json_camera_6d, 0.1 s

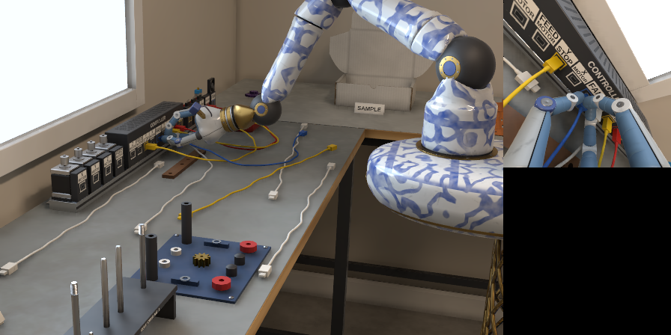R -200 -78 1774, -93 22 31, 11 -62 77, 4, tips 0 -13 145, 2 0 140, -8 11 145. Base. Camera 527, 2 -95 -31
{"arm": {"position": [-0.200, -0.078, 1.774], "rotation": [-0.362, -0.752, -0.551, 0.113, -0.622, 0.775], "gripper": 0.004, "thumb": [0.000, -0.013, 0.145], "index": [0.002, 0.000, 0.140], "middle": [-0.008, 0.011, 0.145]}, "base": [0.000, 0.000, 0.000]}

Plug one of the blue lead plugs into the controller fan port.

{"arm": {"position": [-0.204, -0.079, 1.773], "rotation": [-0.371, -0.737, -0.565, 0.109, -0.639, 0.762], "gripper": 0.000, "thumb": [0.000, 0.000, 0.139], "index": [-0.003, -0.002, 0.136], "middle": [0.006, -0.003, 0.134]}, "base": [0.000, 0.000, 0.000]}
